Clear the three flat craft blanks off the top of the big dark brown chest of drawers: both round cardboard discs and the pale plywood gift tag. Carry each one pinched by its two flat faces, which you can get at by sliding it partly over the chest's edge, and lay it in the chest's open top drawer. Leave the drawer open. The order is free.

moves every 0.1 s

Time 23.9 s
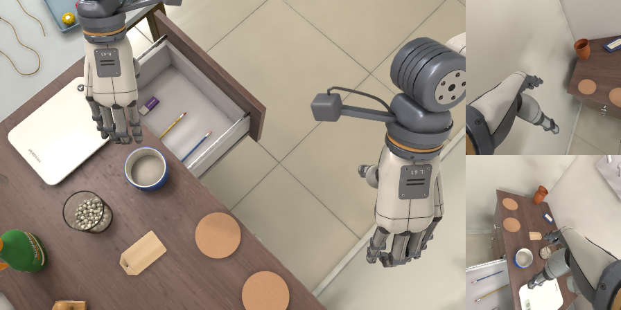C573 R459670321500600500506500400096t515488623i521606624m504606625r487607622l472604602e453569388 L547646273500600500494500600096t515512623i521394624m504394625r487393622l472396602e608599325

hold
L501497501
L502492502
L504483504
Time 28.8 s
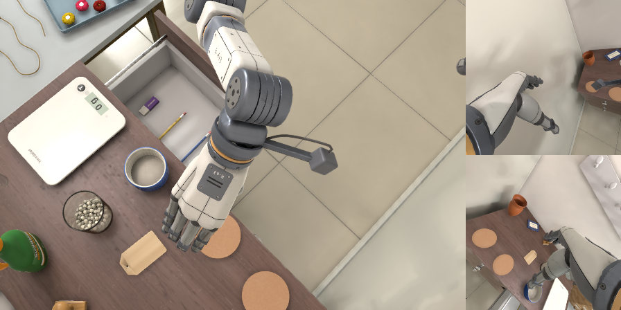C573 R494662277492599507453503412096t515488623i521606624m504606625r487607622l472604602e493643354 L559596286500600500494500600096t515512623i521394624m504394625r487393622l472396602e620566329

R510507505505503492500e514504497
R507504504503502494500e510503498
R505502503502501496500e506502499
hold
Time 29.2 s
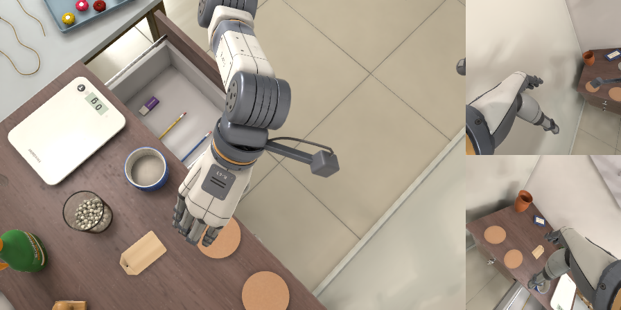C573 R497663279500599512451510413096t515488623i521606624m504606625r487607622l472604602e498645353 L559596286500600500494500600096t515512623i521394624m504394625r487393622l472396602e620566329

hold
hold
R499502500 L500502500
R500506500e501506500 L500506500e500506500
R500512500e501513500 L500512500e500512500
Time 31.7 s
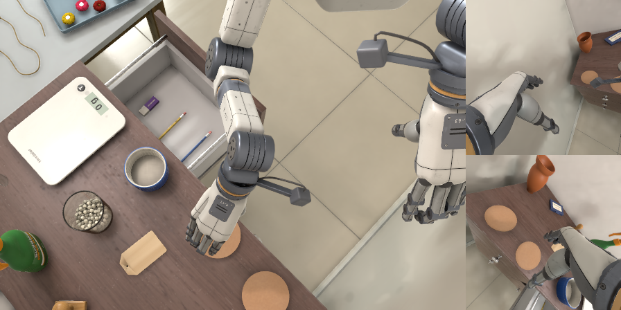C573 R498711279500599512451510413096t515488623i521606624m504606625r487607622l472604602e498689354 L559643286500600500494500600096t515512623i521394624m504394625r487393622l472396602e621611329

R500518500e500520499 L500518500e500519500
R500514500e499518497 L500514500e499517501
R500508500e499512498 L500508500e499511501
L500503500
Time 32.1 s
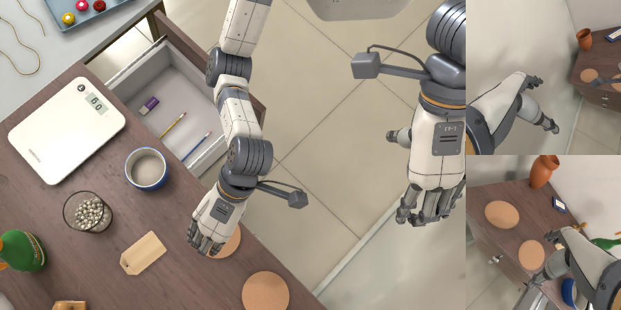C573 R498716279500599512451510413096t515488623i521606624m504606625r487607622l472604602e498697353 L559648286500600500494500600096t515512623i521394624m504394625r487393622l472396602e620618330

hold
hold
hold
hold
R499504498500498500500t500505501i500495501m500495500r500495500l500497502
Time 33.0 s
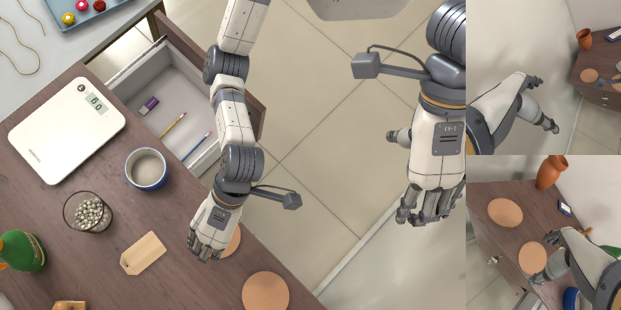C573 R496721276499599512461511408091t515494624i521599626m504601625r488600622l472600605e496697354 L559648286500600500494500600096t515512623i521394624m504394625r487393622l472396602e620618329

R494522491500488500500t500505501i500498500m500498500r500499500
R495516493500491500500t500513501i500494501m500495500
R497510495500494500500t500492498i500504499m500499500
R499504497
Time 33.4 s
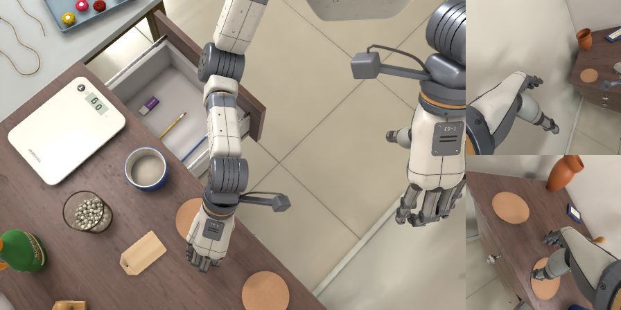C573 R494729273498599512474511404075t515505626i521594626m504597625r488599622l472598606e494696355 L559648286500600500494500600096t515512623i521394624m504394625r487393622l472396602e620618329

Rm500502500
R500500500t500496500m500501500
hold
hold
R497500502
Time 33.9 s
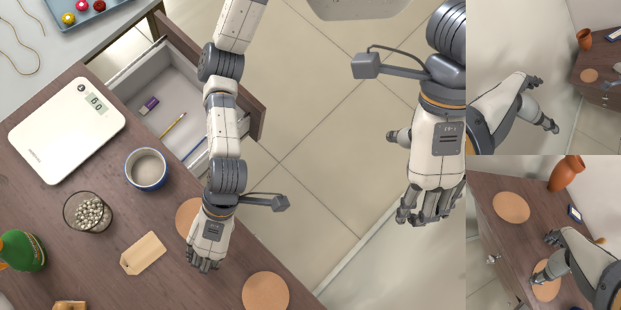C573 R494729273498599512475511404088t515495625i521598625m504598625r488599622l472598606e494696355 L559648286500600500494500600096t515512623i521394624m504394625r487393622l472396602e620618329

R494500505500499500500
R488501509500498500500
R484501513500497500500
R482501514500497500500
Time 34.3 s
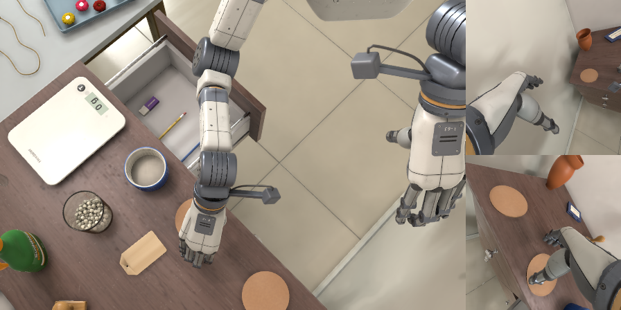C573 R489729276497599511477510403088t515495625i521598625m504598625r488599622l472598606e490697359 L559648286500600500494500600096t515512623i521394624m504394625r487393622l472396602e620618329

R483501514500497500500
R486501511500498500500
R491501507500499500500
hold
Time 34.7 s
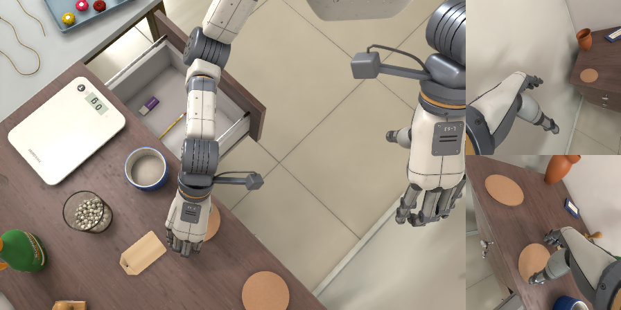C573 R483729281497599511480510402088t515495625i521598625m504598625r488599622l472598606e486697364 L559648286500600500494500600096t515512623i521394624m504394625r487393622l472396602e620618329

hold
R500500500
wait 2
R500502499
R500503498
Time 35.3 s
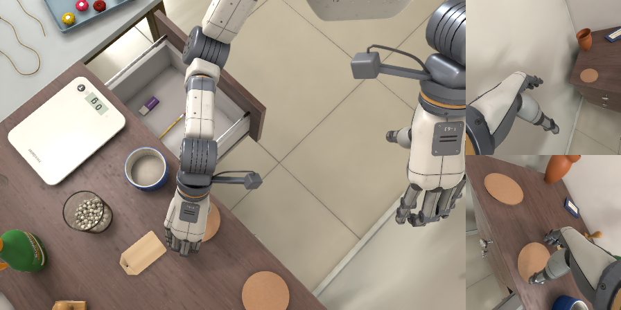C573 R483730281497599511480510403088t515495625i521598625m504598625r488599622l472598606e486697364 L559648286500600500494500600096t515512623i521394624m504394625r487393622l472396602e620618329

R501504498
R501504498
R500504498501499500500
R500505499
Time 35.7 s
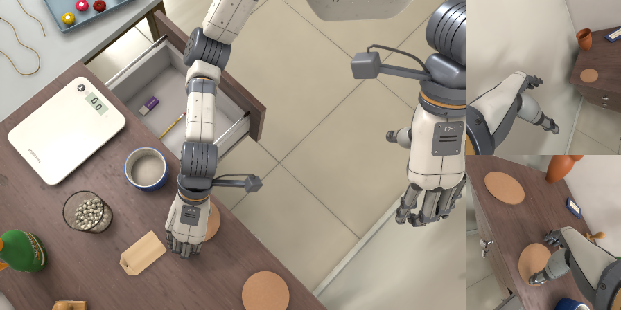C573 R483731280497599511481511402088t515495625i521598625m504598625r488599622l472598606e487697363 L559648286500600500494500600096t515512623i521394624m504394625r487393622l472396602e620618329

R500505500500500500500
R500500501
Rm500502500
hold
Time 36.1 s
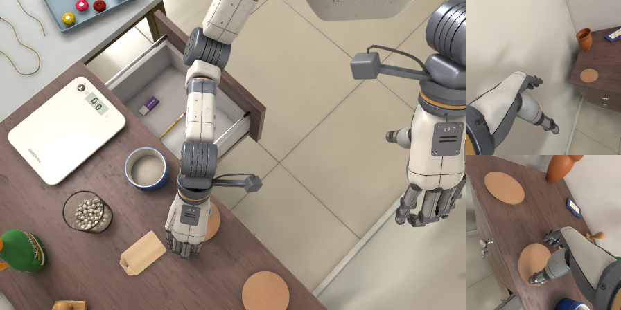C573 R483731280497599511481510402088t515495625i521598625m504598625r488599622l472598606e487697363 L559648286500600500494500600096t515512623i521394624m504394625r487393622l472396602e620618329

Rm500501500
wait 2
R501501501
R502502505
R503502514
R504502523m500499501
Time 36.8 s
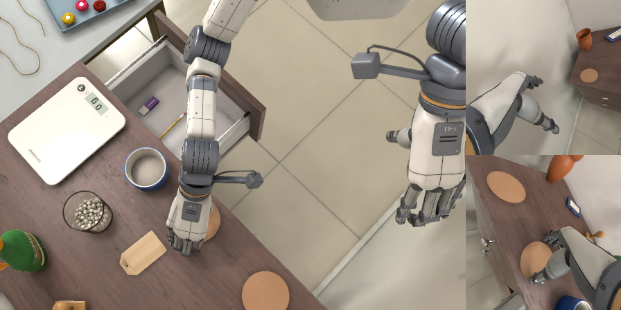C573 R484732283497599511481510402089t515495625i521598625m504600625r488599622l472598606e487698366 L559648286500600500494500600096t515512623i521394624m504394625r487393622l472396602e620618329

R504502529m500498501
R504502530
R503503523m500497500
R502503513m500496500
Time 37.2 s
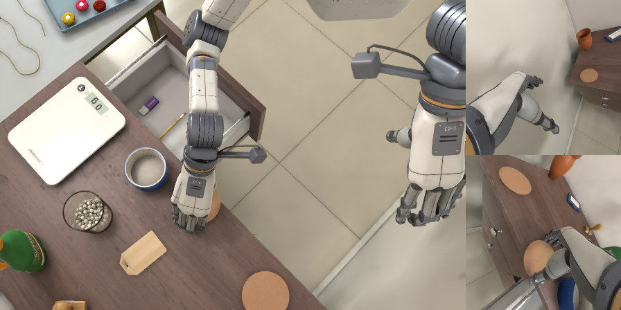C573 R485731294497599510480509402089t515495625i521598625m504600625r488599622l472598606e485700376 L559648286500600500494500600096t515512623i521394624m504394625r487393622l472396602e620618329

R501502507
R501502503
Rm500497501
hold
hold
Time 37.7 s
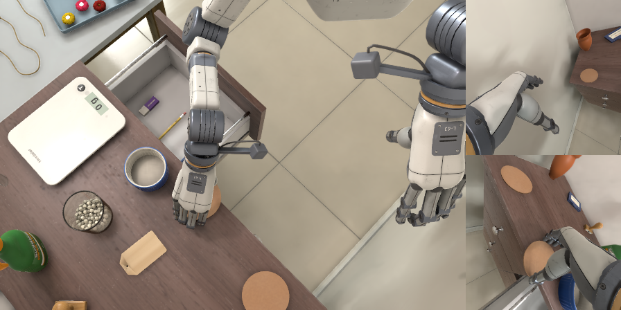C573 R485731295497599510480510402089t515495625i521598625m504599625r488599622l472598606e485701378 L559648286500600500494500600096t515512623i521394624m504394625r487393622l472396602e620618329

R501503503
R501503505m501497501
R502503507
R502503509
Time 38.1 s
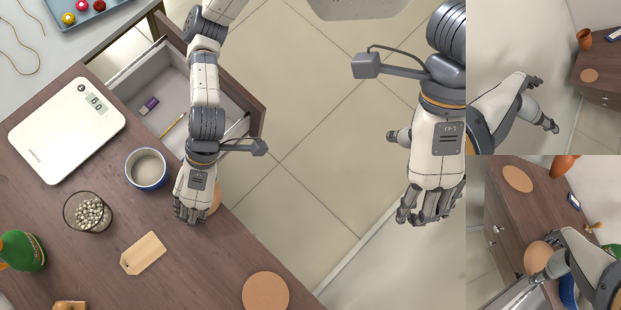C573 R485731297496599510480509402089t515495625i521598625m504599626r488599622l472598606e485701379 L559648286500600500494500600096t515512623i521394624m504394625r487393622l472396602e620618329

R502503508
R501503506m500496500
R500503502
R500501499
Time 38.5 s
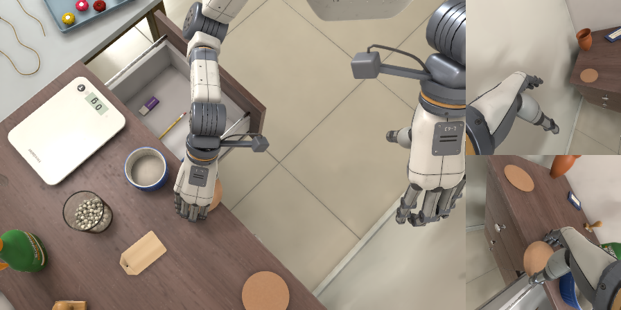C573 R485731298497599510480509402088t515495625i521598625m504598625r488599622l472598606e485701381 L559648286500600500494500600096t515512623i521394624m504394625r487393622l472396602e620618329

R500497499
R500493500
R500493500m500501500
Rm500502500
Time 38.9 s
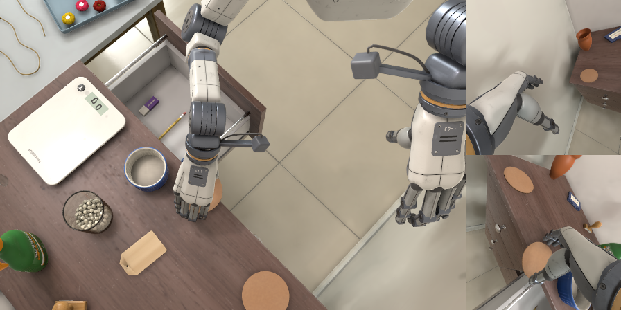C573 R486729298497599511480511403087t515495625i521598625m504596626r488599622l472598606e485701379 L559648286500600500494500600096t515512623i521394624m504394625r487393622l472396602e620618329

Rm500503500
hold
Rt500504500i500494501m500496500r500495500l500495502
R501501502497499500500i500494501
R502502506494497500500i500495500m500496500r500495500l500495502
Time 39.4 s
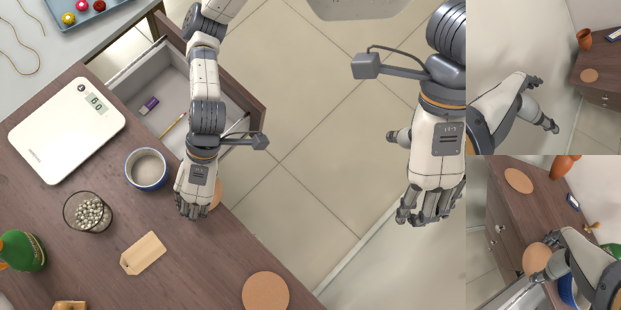C573 R486730299497600508481508402080t515499625i521593626m504594626r488595622l473591609e485701380 L559648286500600500494500600096t515512623i521394624m504394625r487393622l472396602e620618329

R504503511490496500500t500503500i500497500m500495500r500495500l500494501
R506504514486495500500t500503500i500497500r500495500l500496500
R507505516483494500500t500503500i500497500m500495500r500495500l500498500
R506505517483494499500t500503500i500497500m500495500r500495500l499502499
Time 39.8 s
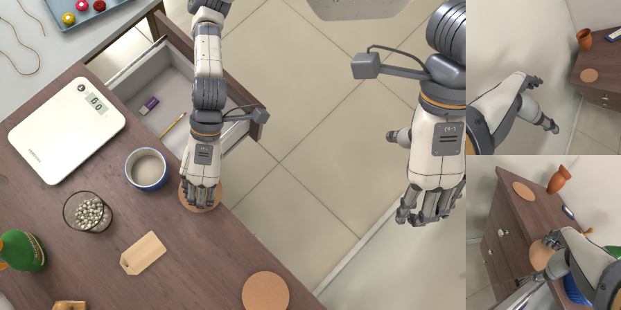C573 R488731304497599486488486402072t515502625i521589626m504589626r488588622l474583611e487702397 L559648286500600500494500600096t515512623i521394624m504394625r487393622l472396602e620618329

R505505514483494499500t500503500i500497500m500495500r500495500l499503498
R504505510483494500500i500497500m500495500r500495500l499503498
R502504506483495500500t500503500i500497500m500495500r500495500l499508498
R501504504482496500500i500497500m500495500r500495500
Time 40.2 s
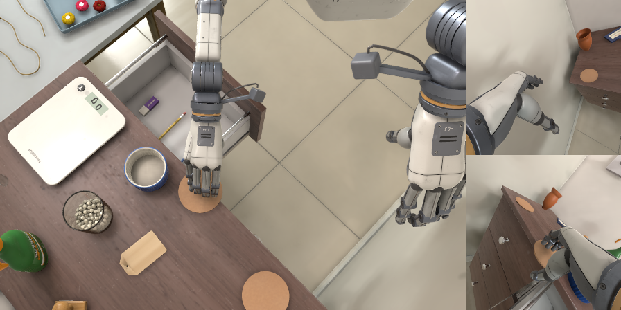C573 R488733307498592462495462408063t515506625i521585626m504582626r488582622l473587610e490698413 L559648286500600500494500600096t515512623i521394624m504394625r487393622l472396602e620618329

R501504503482496500500t500503500i500497500m500495500r500495500
R501505503482496500500t500503500i500497500m500495500r500495500
R500504502482496500500t500503500i500496500m500494500r500495500
R500503501483496499500t500503500i500496500m500494500r500495500
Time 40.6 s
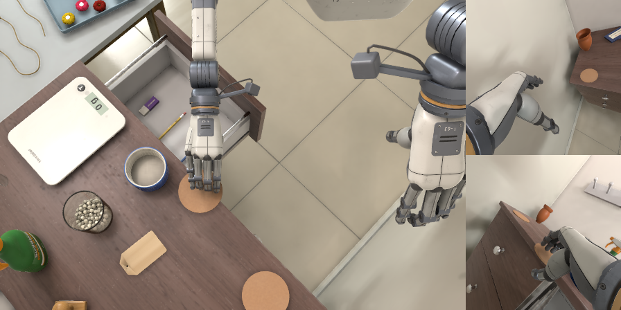C573 R488734308500579439501439421054t515509625i521581626m504575626r488576622l472591609e487692420 L559648286500600500494500600096t515512623i521394624m504394625r487393622l472396602e620618329

R499503500483496499500t500503500i500496500m500494500r500495500
R499502499482496499500t500504500i500495500m500494500r500495500
R499501498482497499500i500495500m500494500r500495500
R500501498483497499500t500504500i500494500m500494500r500495500
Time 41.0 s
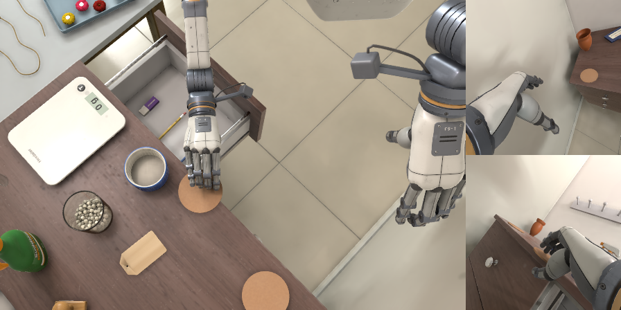C573 R488735307504560420504420440044t515513625i521575626m504567626r488569622l472591609e480690416 L559648286500600500494500600096t515512623i521394624m504394625r487393622l472396602e620618329

R500501498487497499500t500505500i500494500m500494500r500495500
R500500498492498499500t500505500i500494500m500494500r500495500
R500499499496499499500t500506500i500493500m500494500r500495500
Rt500506500i500493500m500494500r500495500
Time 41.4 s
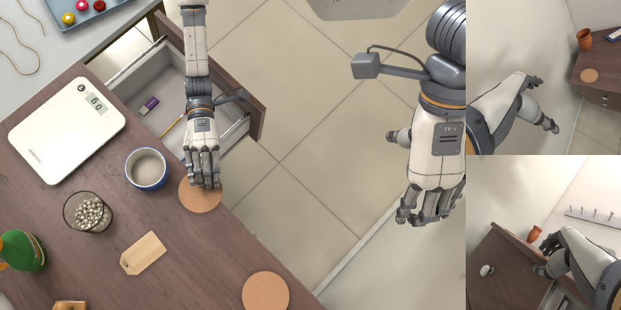C573 R488734306507551414504414449029t515519625i521567626m504560626r488563622l472591609e480692412 L559648286500600500494500600096t515512623i521394624m504394625r487393622l472396602e620618329

Rt500506500i500493500m500494500r500495500
Rt500506499i500493499m500494499r500495500
Rt500506499i500493499m500494499r500495500
Rt500506500i500494500m500499500r500495500
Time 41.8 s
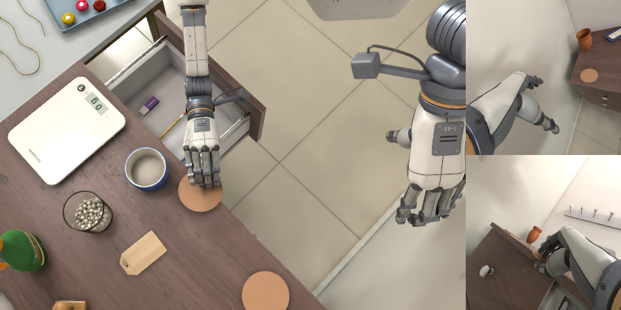C573 R489734306507551414504414449015t515527624i521558625m504555626r488556622l472591609e480692412 L559648286500600500494500600096t515512623i521394624m504394625r487393622l472396602e620618329

Ri500496500m500500499r500495500
Rt500504500i500495500r500495500
Rt499505500i500495500
Rt499505500i500495500r500500499
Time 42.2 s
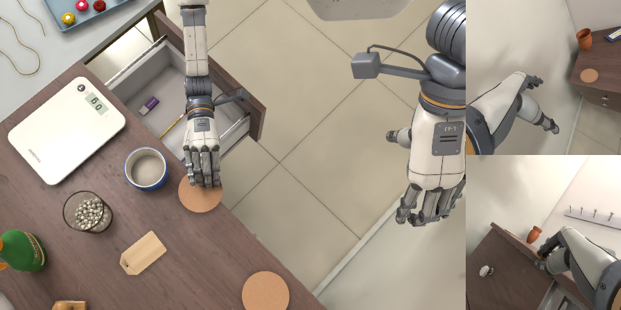C573 R488734306507551414504414449008t515532625i521554626m504555625r488553623l472591609e480692412 L559648286500600500494500600096t515512623i521394624m504394625r487393622l472396602e620618329

Rt499500500i500498500r500498499
Rt501504498i500496498m500499499
Rt501509497i500494497m500498499r500498499
Rt502513496i500495497m500497499r500497499
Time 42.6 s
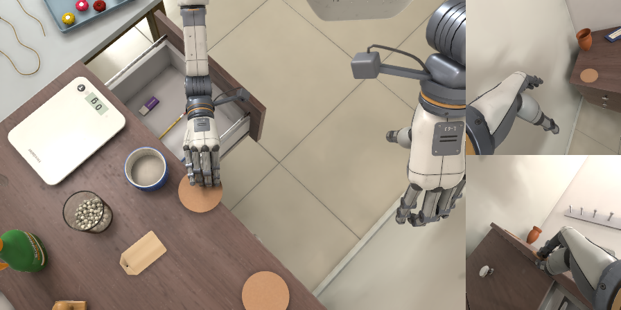C573 R488734306507551414504414449006t515532624i521551626m504554624r488552622l472591609e480692412 L559648286500600500494500600096t515512623i521394624m504394625r487393622l472396602e620618329

hold
Rt501510497i499495497
Ri499495497
Ri499495497
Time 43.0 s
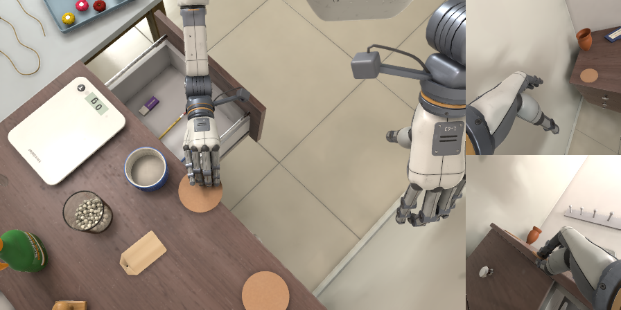C573 R489734306507551414504414449003t516534623i521551626m504553624r487551622l472591609e480692412 L559648286500600500494500600096t515512623i521394624m504394625r487393622l472396602e620618329

hold
hold
R500500501502500501500
R501496503
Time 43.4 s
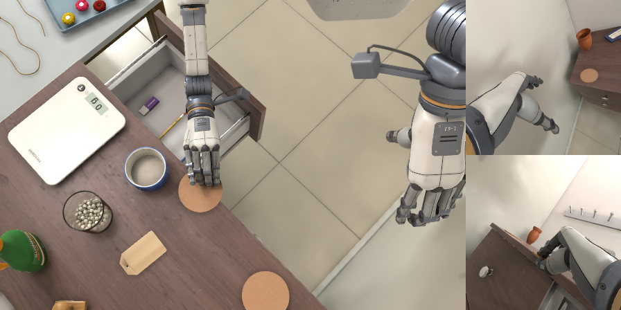C573 R489733306507551415505414449004t516533624i520551626m504553624r487551622l472591609e480692412 L559648286500600500494500600096t515512623i521394624m504394625r487393622l472396602e620618329

R503491505504500501500
R505487506505500500500
R506485506508501500500
R507484506510502501500t500510498i500496498m500499500
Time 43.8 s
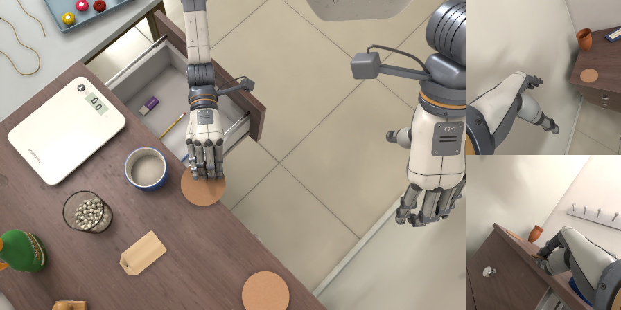C573 R490728309506559420504420441002t515534623i520549625m504552624r487551622l472591609e479688418 L559648286500600500494500600096t515512623i521394624m504394625r487393622l472396602e620618329

R507488503513502501500
R507492501515502501500
R507495499517503501500
R506497497518504502500
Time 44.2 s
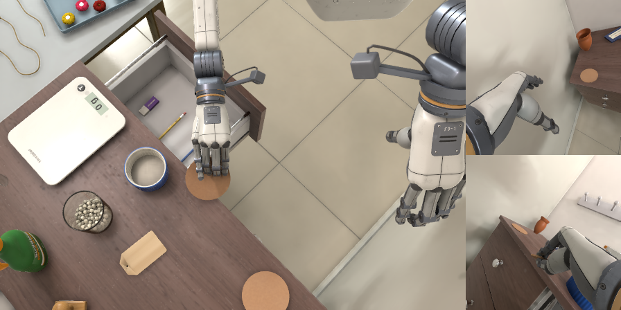C573 R493725310502576436502436424001t515534624i520549625m504552624r487551622l472591609e486689424 L559648286500600500494500600096t515512623i521394624m504394625r487393622l472396602e620618329

R506498497518504502500
R506500497519504501500
R505501497519504500500
R505501498519504500500
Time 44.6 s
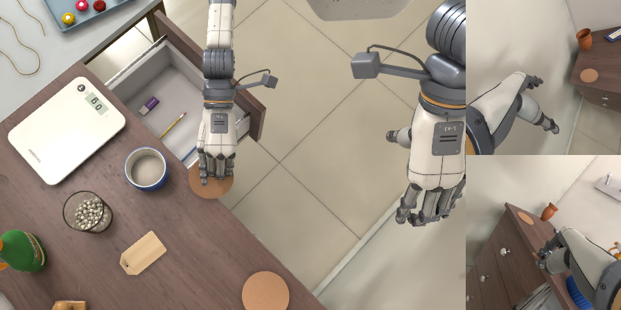C573 R496725309498591458498458409003t515533624i520549625m504552624r487551622l472591609e497698418 L559648286500600500494500600096t515512623i521394624m504394625r487393622l472396602e620618329

R505502499520504500500
R504504500520503499500
R500505504518500499500
R497506511516497499500
